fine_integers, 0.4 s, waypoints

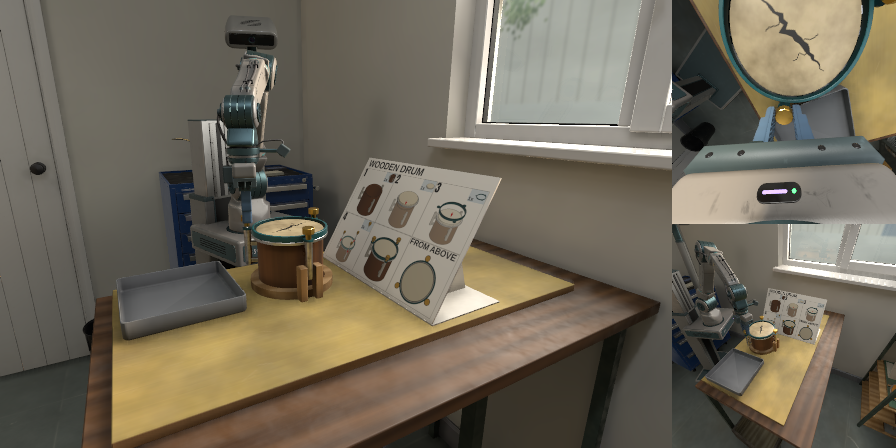R 454 -290 1036, 1 0 -100, 81 -59 1, 24. Base. Camera 1157 -791 1252, -63 72 -27, 75 66 0
45372,-29042,103641,27959,14188,54,2431,0,0,0

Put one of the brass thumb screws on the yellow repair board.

45427,-29069,103637,18186,25536,45,1330,4,-1,0
